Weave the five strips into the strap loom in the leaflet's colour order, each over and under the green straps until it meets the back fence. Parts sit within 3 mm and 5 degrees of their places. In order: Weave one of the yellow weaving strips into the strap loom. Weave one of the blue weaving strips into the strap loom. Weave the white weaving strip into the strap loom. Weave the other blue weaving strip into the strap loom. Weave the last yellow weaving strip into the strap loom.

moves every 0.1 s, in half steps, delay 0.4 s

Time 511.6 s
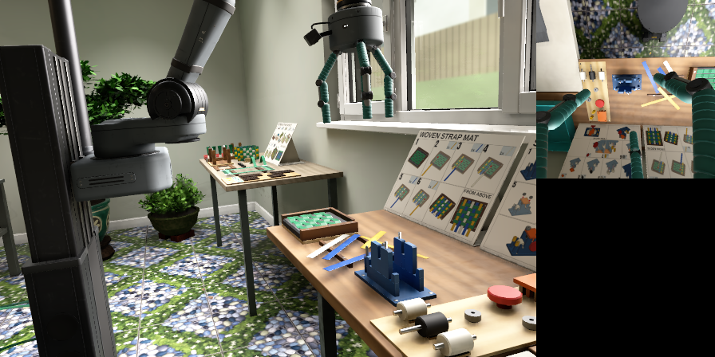C510 R544510449502600494416505554128e485432465

hold
B498500496
B492500486
B484500472
B476499458
B469498446
B463497437
B459495431
B457493427
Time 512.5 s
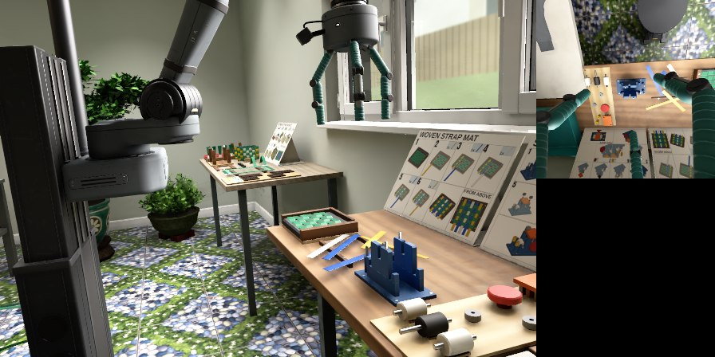C510 R538510440501600494419505559128e482432461

B458490426
B460488428
B463487433
B469487441
B475488451
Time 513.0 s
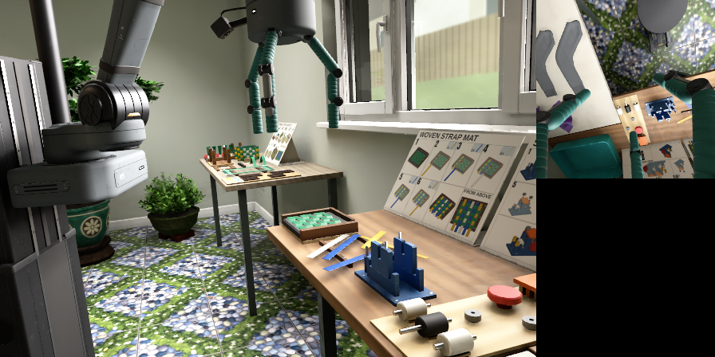C510 R503510400500600494437505577128e455432436

B482490463
B489494477
hold
hold
hold
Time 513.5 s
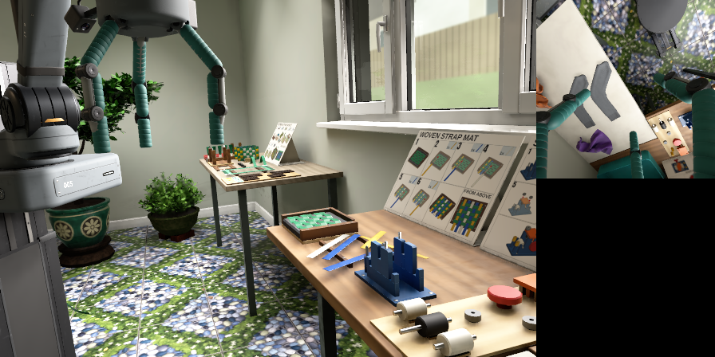C510 R464510368499600494456505590128e424432413

hold
hold
hold
hold
hold
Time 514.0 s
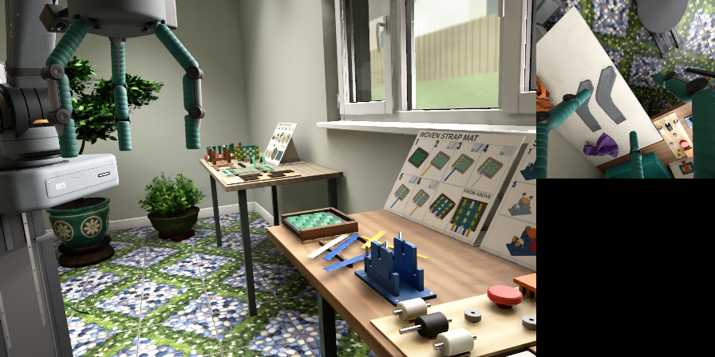C510 R461510365499600494458505591128e419432410

R500502500
R500510500e500510500
R500520500e500522500
R500530500e500532500
R500538500e500538500
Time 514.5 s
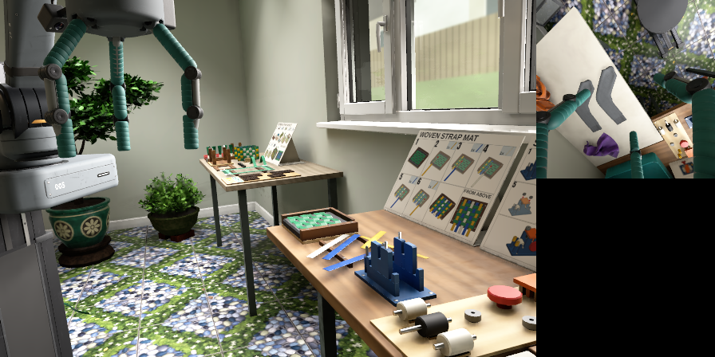C510 R460510365499600494458505591128e419432410

R500546500e500542500
R500552500e500542500
R500550500e500542500
R500544500e500542500
R500540500e500542500
